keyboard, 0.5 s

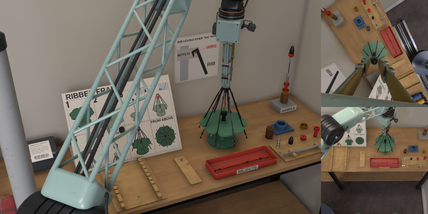R 237 743 1416, 0 100 0, -30 0 -95, 34. Camera 1036, -1 52 85, 100 1 0

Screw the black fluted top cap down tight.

> r1 q6 x34
